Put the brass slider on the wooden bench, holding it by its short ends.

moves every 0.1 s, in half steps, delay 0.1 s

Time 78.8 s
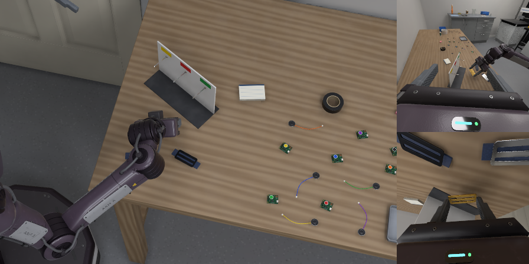C563 R487911466520581555402514515059e420882379 L440834518582531451448502414110e318846532

R500522498499524520500
R501516496500512510500
R501510496
R500504498
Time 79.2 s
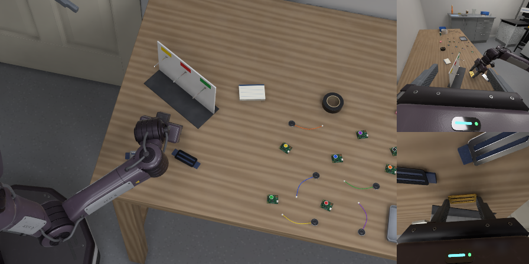C563 R487916466516584551405500530059e419882381 L440834518582531451448502414110e318846532

hold
R499500498
hold
hold
R499500498500500500519
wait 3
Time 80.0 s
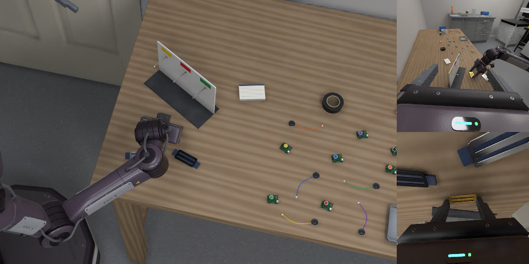C563 R488916466516584551405500530061e419882381 L440834518582530451448502414110e318846532

hold
hold
hold
R497494497
R497486495502500499500
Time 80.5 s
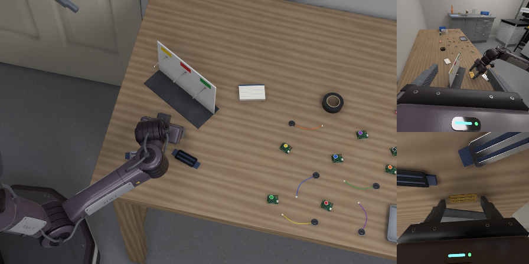C563 R488916466516584551405500530078e419882381 L440834518582530451448502414110e318846532

R496470489507500497500
R494456480511500496500
R491442469515500495500
R489434460520500494500
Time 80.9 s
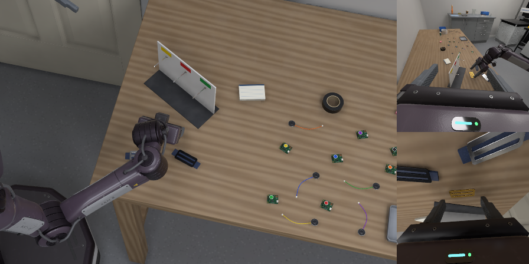C563 R486909463518581556405501530078e415883381 L440834518582530451448502414110e318846532

R489436460522500493500e486508480
R488446464520500494500e502506457
R492460473513498497500e510502459
R495474485509498498500e508498475
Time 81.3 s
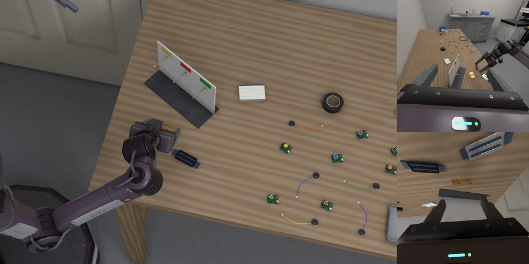C563 R484896455522571567405501531078e414885375 L440834518582530451448502414110e318846532

R497488493e503500488
hold
hold
hold
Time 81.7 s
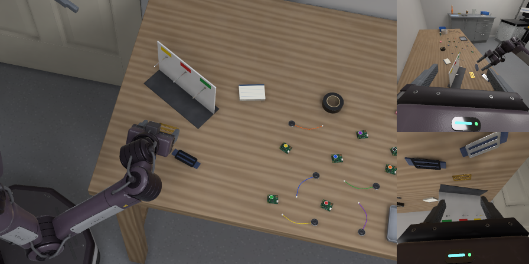C563 R484894454522569569405501530078e414885373 L440834518582530451448502414110e318846532

R499498498
hold
hold
hold
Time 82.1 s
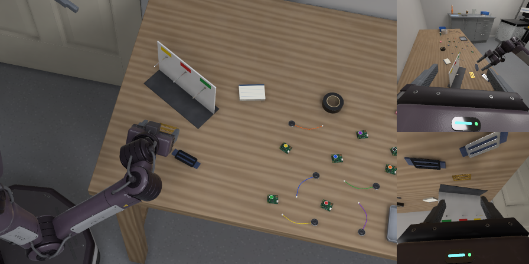C563 R484894454522569569405501530078e414885373 L440834518582530451448502414110e318846532

hold
hold
hold
hold
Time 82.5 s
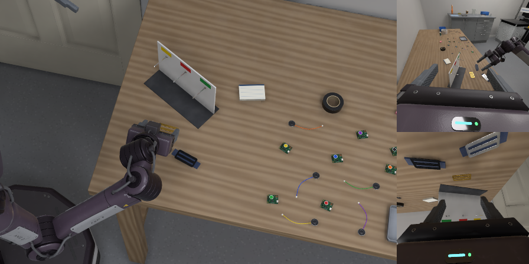C563 R484894454522569569405501530078e414885373 L440834518582530451448502414110e318846532

done
